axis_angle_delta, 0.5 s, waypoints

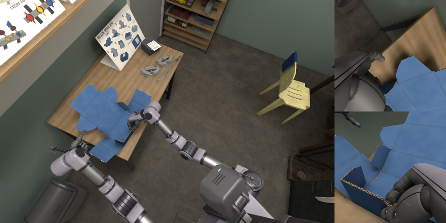R 689 16 883, -31 45 -84, 87 49 -6, 0, tips 16 40 124, 21 53 125, 5 52 124, -11 51 121, -28 47 109. L 785 252 1017, 50 -83 -25, -15 -36 92, 96, tips 15 38 107, 29 -132 105, 5 -40 64, -11 -37 59, -27 -36 55. Base. Camera 349 163 1940, 25 -35 -90, -66 -74 10

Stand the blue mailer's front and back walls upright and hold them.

right position: -0.1 0.0 -0.4; rotation: -0.68 0.74 0.01 0.5; thumb: 0.7 3.7 -2.2; index: -0.1 -1.8 -0.8; middle: 0.0 -1.1 -0.6; ring: 0.0 -0.3 -0.1; little: -0.1 0.0 0.0
left position: 2.7 -8.6 -8.1; rotation: 0.40 -0.68 0.61 11.0; thumb: 0.0 0.0 0.0; index: 0.0 0.0 0.0; middle: 0.0 0.0 0.0; ring: 0.0 0.0 0.0; little: 0.0 0.0 0.0
base: 0.0 0.0 0.0
